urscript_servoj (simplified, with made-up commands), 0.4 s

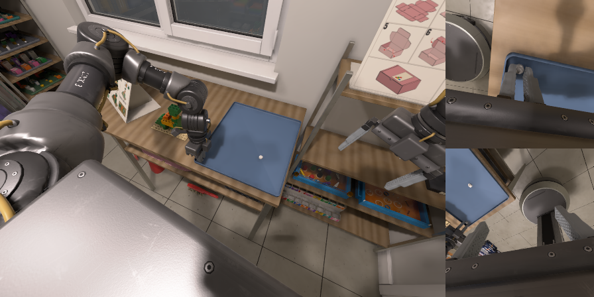R joints 134 22 -130 115 -40 31 -157, 468 -131 286, -5 21 -98, -32 -93 -18, 110. L joints 94 46 -123 116 -61 -10 71, 431 327 24, 0 0 -100, 100 8 0, 13. Torso joints 716. Camera 115 38 625, 53 31 -79, 51 -86 0
right: servoj([2.3426, 0.3783, -2.2653, 2.0049, -0.7054, 0.5442, -2.7342])
right: rq_move(0)
left: servoj([1.6406, 0.8008, -2.1500, 2.0192, -1.0703, -0.1754, 1.2441])
left: rq_move(224)
set_torso([0.716])

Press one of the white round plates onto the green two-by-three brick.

right: servoj([2.3423, 0.3782, -2.2655, 2.0039, -0.7055, 0.5443, -2.7348])
left: servoj([1.6397, 0.8086, -2.1479, 2.0203, -1.0638, -0.1765, 1.2332])
left: rq_move(254)
